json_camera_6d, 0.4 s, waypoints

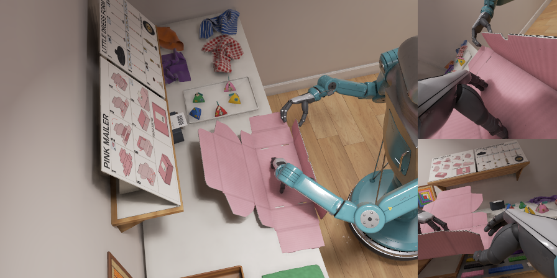R 355 -75 1731, -27 96 -2, -96 -27 2, 50, tips 15 14 125, 21 79 125, 4 79 126. L 274 152 1611, -2 58 81, 13 81 -57, 96, tips 14 11 123, 21 -102 126, 4 -100 125. Base. Camera 2213, -12 -58 -80
{"right": {"position": [0.355, -0.075, 1.731], "rotation": [-0.010, -0.022, -1.000, -0.963, -0.269, 0.015], "gripper": 0.050, "thumb": [0.015, 0.014, 0.125], "index": [0.021, 0.079, 0.125], "middle": [0.004, 0.079, 0.126]}, "left": {"position": [0.274, 0.152, 1.611], "rotation": [0.991, -0.096, 0.089, 0.130, 0.808, -0.575], "gripper": 0.096, "thumb": [0.014, 0.011, 0.123], "index": [0.021, -0.102, 0.126], "middle": [0.004, -0.100, 0.125]}, "base": [0.000, 0.000, 0.000]}

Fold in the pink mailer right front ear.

{"right": {"position": [0.352, -0.073, 1.733], "rotation": [-0.011, -0.021, -1.000, -0.963, -0.267, 0.016], "gripper": 0.050, "thumb": [0.015, 0.014, 0.125], "index": [0.021, 0.079, 0.125], "middle": [0.004, 0.079, 0.126]}, "left": {"position": [0.278, 0.163, 1.624], "rotation": [0.992, -0.102, 0.074, 0.126, 0.795, -0.593], "gripper": 0.094, "thumb": [0.015, 0.007, 0.124], "index": [0.021, -0.101, 0.126], "middle": [0.004, -0.102, 0.126]}, "base": [0.000, 0.000, 0.000]}
